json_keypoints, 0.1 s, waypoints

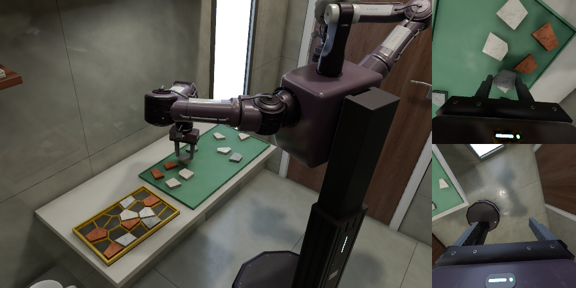R 355 -366 313, 0 0 -100, 0 -100 0, 110. L 437 289 63, 0 0 -100, 75 67 0, 50. Base. Camera -572 862 908, 67 -48 -56, -56 -82 3
{"right": {"points": [354.9, -365.9, 432.7, 354.7, -300.6, 312.9, 354.6, -430.6, 312.6]}, "left": {"points": [437.1, 289.1, 183.2, 463.4, 312.2, 63.3, 411.3, 265.8, 63.2]}, "base": [0.0, 0.0, 0.000]}

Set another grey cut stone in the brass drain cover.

{"right": {"points": [354.7, -366.0, 432.8, 354.7, -300.8, 312.9, 354.6, -430.8, 312.7]}, "left": {"points": [401.2, 367.4, 183.7, 413.6, 395.6, 63.8, 388.9, 339.3, 63.7]}, "base": [-0.3, 0.3, 0.000]}
